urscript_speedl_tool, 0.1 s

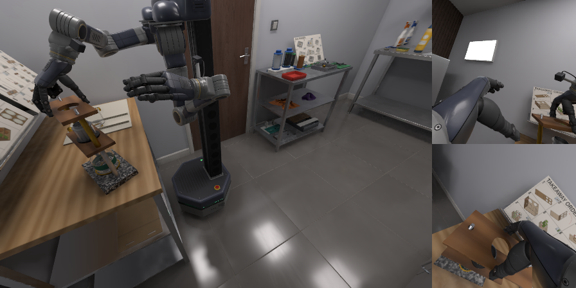R -502 219 510, -3 100 2, -64 0 -77, 90, tips 15 -5 125, 24 100 125, 6 100 126, -10 43 56, -22 42 51. L -212 165 446, -96 26 -13, 8 67 73, 96, tips 15 12 123, 21 -106 124, 4 -106 125, -13 -107 122, -28 -104 102. Base. Camera 1385, -3 62 78, 100 5 0

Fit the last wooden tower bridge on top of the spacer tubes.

speedl(in_tool([0.000, 0.000, 0.000, 0.00, 0.00, 0.00]), a=5) # right
rq_move(29) # right
set_thumb([-0.010, -0.141, -0.020]) # right
set_index([0.000, 0.072, -0.010]) # right
set_middle([-0.001, 0.081, 0.001]) # right
set_ring([0.000, 0.000, 0.000]) # right
set_little([0.000, 0.000, 0.000]) # right
speedl(in_tool([0.000, 0.000, 0.000, 0.00, 0.00, 0.00]), a=5) # left
rq_move(0) # left
set_thumb([0.000, 0.000, 0.000]) # left
set_index([0.000, 0.000, 0.000]) # left
set_middle([0.000, 0.000, 0.000]) # left
set_ring([0.000, 0.000, 0.000]) # left
set_little([0.000, 0.000, 0.000]) # left
set_base([0.000, 0.000, 0.00])
